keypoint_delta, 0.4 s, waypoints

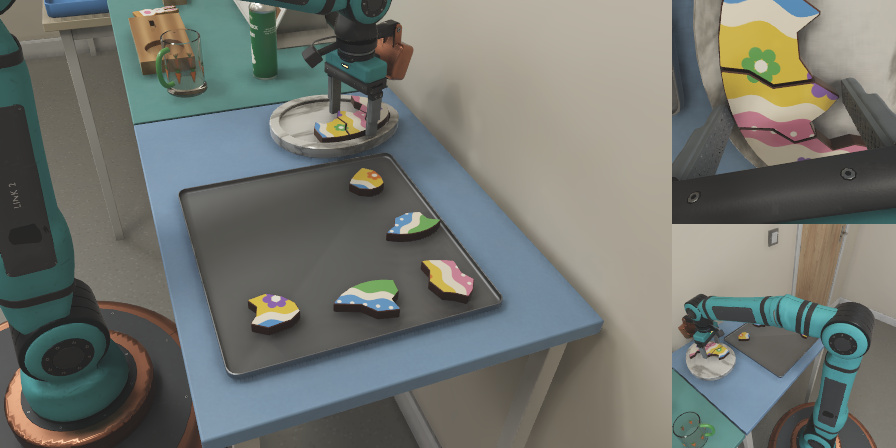R 45 552 978, 0 100 0, -65 0 76, 89. Camera 589, 2 64 77, 100 -3 0

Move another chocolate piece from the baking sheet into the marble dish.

R500490500
